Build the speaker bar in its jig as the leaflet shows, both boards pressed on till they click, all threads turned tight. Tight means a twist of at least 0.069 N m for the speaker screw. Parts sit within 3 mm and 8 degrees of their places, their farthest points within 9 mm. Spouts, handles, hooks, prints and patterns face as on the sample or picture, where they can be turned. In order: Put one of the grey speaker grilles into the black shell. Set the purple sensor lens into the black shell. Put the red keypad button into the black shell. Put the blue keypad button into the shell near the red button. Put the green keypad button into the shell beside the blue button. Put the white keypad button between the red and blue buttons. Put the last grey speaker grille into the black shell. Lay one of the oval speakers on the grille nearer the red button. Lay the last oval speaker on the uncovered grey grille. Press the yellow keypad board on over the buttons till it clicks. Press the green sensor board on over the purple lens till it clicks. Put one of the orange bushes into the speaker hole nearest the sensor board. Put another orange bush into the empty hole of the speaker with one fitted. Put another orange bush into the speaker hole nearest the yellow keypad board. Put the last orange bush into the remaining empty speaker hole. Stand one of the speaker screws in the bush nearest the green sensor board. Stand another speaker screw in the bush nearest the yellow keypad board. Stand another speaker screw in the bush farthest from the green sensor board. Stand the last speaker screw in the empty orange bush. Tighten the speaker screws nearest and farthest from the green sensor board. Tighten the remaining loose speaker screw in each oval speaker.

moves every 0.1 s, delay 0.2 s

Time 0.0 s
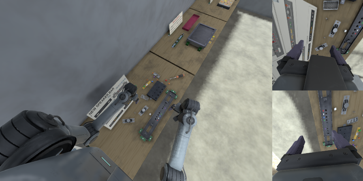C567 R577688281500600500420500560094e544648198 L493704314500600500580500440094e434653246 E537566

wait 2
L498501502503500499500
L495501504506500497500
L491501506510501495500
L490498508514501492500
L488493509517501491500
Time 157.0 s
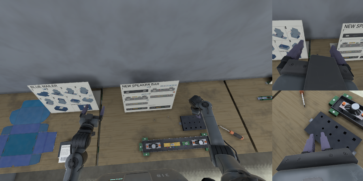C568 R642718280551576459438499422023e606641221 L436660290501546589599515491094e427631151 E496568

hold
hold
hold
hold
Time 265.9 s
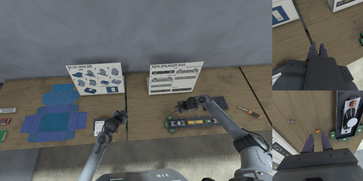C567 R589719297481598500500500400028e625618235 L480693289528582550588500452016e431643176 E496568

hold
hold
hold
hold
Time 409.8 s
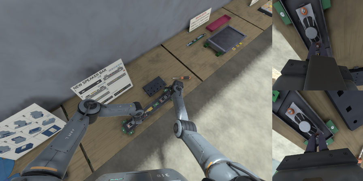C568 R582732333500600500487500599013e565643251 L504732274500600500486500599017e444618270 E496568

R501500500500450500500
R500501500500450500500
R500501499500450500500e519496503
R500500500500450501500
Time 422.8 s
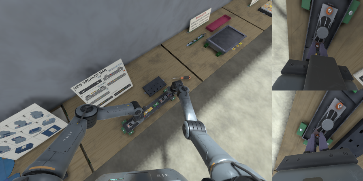C568 R584733327501600500402501519015e579644245 L506733269500600500425500567017e442626260 E496568

hold
L500500500500499501500
hold
hold
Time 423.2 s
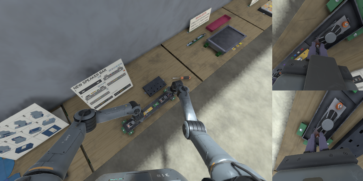C568 R584733327501600500402501519015e579644245 L506733269500600500404501528017e440630257 E496568

L500500500500500500483
hold
hold
hold
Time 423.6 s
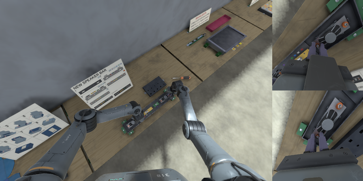C568 R584733327501600500402501519015e579644245 L506733269500600500404500527016e440630257 E496568

hold
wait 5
L500500500500504500500
L500500500500510500500
L500501500500514500500
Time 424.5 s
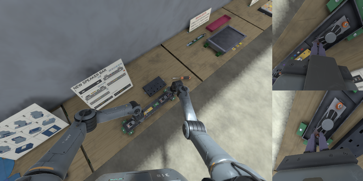C568 R584733327501600500402501519015e579644245 L506733269500600500404500527007e440630257 E496568

L500501500500515499500
L500500500500515500500
L500500500500511500500
L500500500500498500500
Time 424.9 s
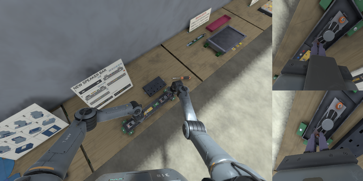C568 R584733327501600500402501519015e579644245 L506733269500600500410500545007e441629258 E496568

hold
hold
hold
hold
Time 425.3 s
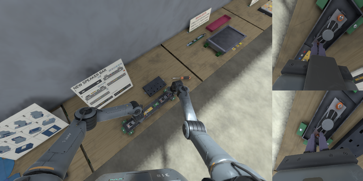C568 R584733327501600500402501519015e579644245 L506733269500600500412500548007e441628259 E496568

L500500500500500500510
L500500500500500500507
hold
hold
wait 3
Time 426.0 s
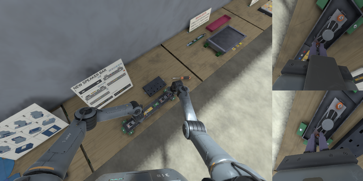C568 R584733327501600500402501519015e579644245 L506733269500600500412500548014e441628259 E496568

L500500500500499500500
L500500500500498500500
hold
hold
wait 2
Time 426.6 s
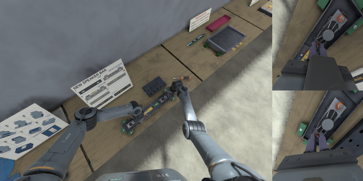C568 R584733327501600500402501519015e579644245 L506733269500600500411500546014e441628258 E496568

hold
L500500500500500500486
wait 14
L500500500500502500500
L500500500500507500500
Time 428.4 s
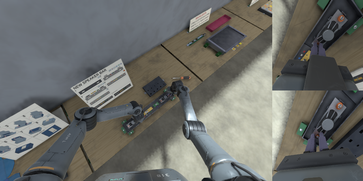C568 R584733327501600500402501519015e579644245 L506733269500600500411500546007e441628258 E496568

L500500500500510500500
L500500500500509500500
L500500500500507500500
L500500500500498500500
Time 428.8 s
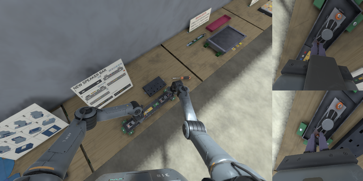C568 R584733327501600500402501519015e579644245 L506733269500600500416500555007e441628259 E496568

hold
hold
hold
hold
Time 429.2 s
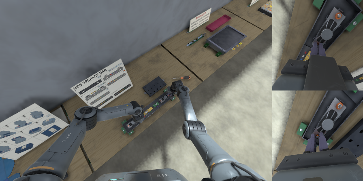C568 R584733327501600500402501519015e579644245 L506733269500600500416500554007e441628259 E496568

L500500500500500500510
L500500500500500500507
hold
hold
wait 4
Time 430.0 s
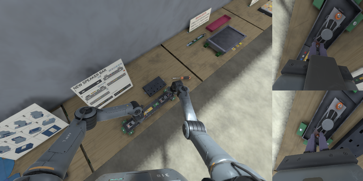C568 R584733327501600500402501519015e579644245 L506733269500600500416500554014e441628259 E496568

hold
R500489500500500500503 L500492500
R499480499500498500500 L500483500
R495483496500492500500 L500469500
R490490493500484500500 L499456499500500500540
R485496489500474500500 L499450501500500500540e492478517
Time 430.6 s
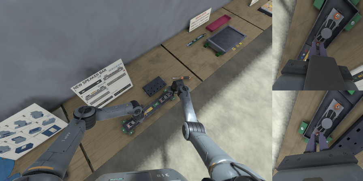C568 R584730327501600500402501518015e579645243 L506731269500600500416500554014e440626260 E496568

R481499487500467500500 L500452501500500500540e498468523
R480501484500464500500 L500464500499500501540e502469521
R479500484500463501500 L499478499499500501540e504476515
R479501483499463501500 L500490499500500500534e502487508
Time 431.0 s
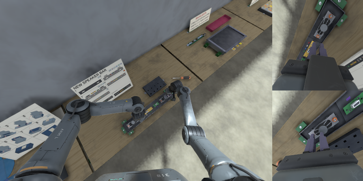C568 R578726323501600500402501481018e579647238 L506709269501600500416501554014e436617267 E496568

R479500485499464500500 L500497500500500500500
R481500486500468500500
R485501489500474501500
R490506493499484501500
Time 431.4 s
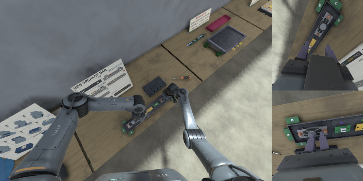C568 R569726316500600500427500431018e580648234 L506703269500600500416500554057e437610271 E496568

R495510497500492500500 L500500500
R499507499
hold
R500500501
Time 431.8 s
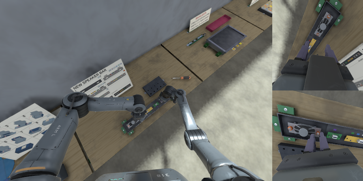C568 R564728312500600500449500414018e582648233 L506703269500600500416500554057e437610271 E496568

hold
hold
hold
R500502500
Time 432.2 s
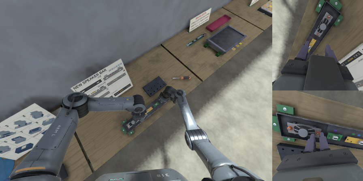C568 R564729312500600500449500414018e582648234 L506703269500600500416500554057e437610271 E496568

R500504500
R500507500
R500509500
R500507500
R500505500
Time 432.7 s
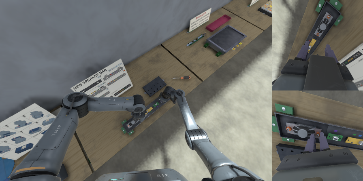C568 R564731312500600500449500414018e582648234 L506703269500600500416500554057e437610271 E496568

R500503500499500500500
hold
hold
hold
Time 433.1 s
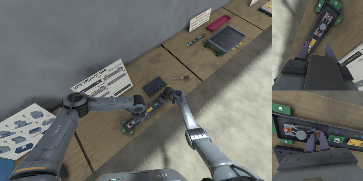C568 R564733312500600500449500414018e583647235 L506703269500600500416500554057e437610271 E496568

hold
hold
R500500500500500500482
hold
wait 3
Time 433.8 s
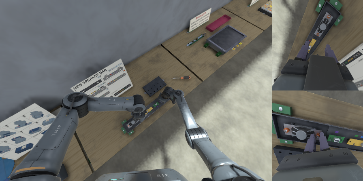C568 R564733312500600500449500414012e583647235 L506703269500600500416500554057e437610271 E496568

hold
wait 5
R501500500500503500500
R501500500500510500500
R500500500500514500500
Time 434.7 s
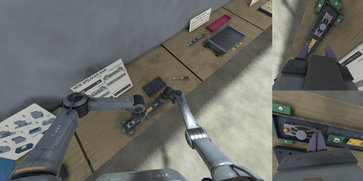C568 R564733312500600500448500414007e583647235 L506703269500600500416500554057e437610271 E496568

R500500500500515500500
R500500500500515500500
R500500500500511500500
R500500500500494500500
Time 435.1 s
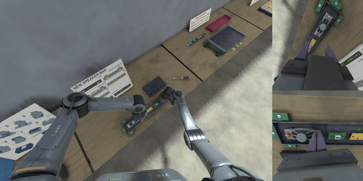C568 R564733312500600500432500427007e581648234 L506703269500600500416500554057e437610271 E496568

hold
hold
hold
hold
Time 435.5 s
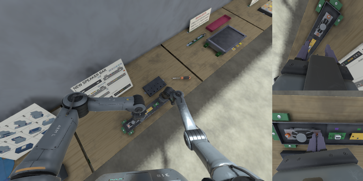C568 R564733312500600500434500425007e581648234 L506703269500600500416500554057e437610271 E496568

R500500500500500500510
R500500500500500500507
hold
hold
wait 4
